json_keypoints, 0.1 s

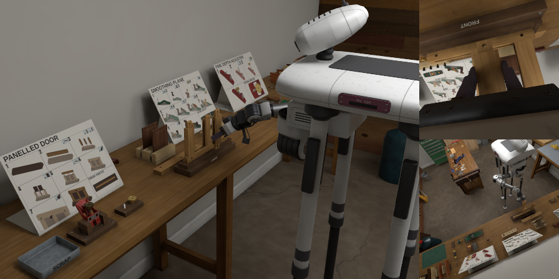R 673 -177 151, 77 -2 -64, 2 100 0, 45. Base. Camera -295 1338 931, 51 -76 -41, -83 -55 0
{"arm": {"points": [580.6, -175.3, 227.7, 672.4, -209.4, 151.3, 673.6, -144.8, 151.1]}, "base": [0.0, 0.0, 0.000]}

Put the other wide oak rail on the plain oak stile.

{"arm": {"points": [580.8, -175.5, 227.8, 672.7, -204.7, 151.4, 673.7, -150.0, 151.3]}, "base": [0.2, -36.2, 0.000]}
